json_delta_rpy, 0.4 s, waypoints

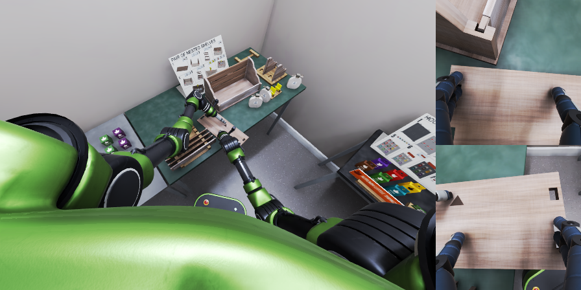R 536 34 26, 48 -19 -86, -47 -88 -7, 126, tips 0 -72 145, 12 71 147, -12 71 146. L 689 152 23, 37 -27 -89, -53 -85 4, 126, tips 0 72 146, 12 -72 146, -12 -73 146. Base. Camera 91 13 861, 41 9 -91, 21 -98 0

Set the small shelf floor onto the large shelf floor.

{"right": {"position": {"x": 5.2, "y": -0.1, "z": -3.8}, "rotation": {"roll": -5.5, "pitch": 4.6, "yaw": -4.0}, "thumb": {"thumb_x": 0.0, "thumb_y": 0.2, "thumb_z": 0.0}, "index": {"index_x": 0.0, "index_y": -0.5, "index_z": 0.0}, "middle": {"middle_x": 0.0, "middle_y": 6.9, "middle_z": -3.0}}, "left": {"position": {"x": 2.1, "y": -3.6, "z": -3.2}, "rotation": {"roll": 6.4, "pitch": -0.4, "yaw": 2.8}, "thumb": {"thumb_x": 0.0, "thumb_y": 0.2, "thumb_z": -0.1}, "index": {"index_x": 0.0, "index_y": 3.1, "index_z": 0.8}, "middle": {"middle_x": 0.0, "middle_y": -3.6, "middle_z": -1.5}}, "base": {"forward": -0.1, "left": 0.1, "turn_left": 0.0}}
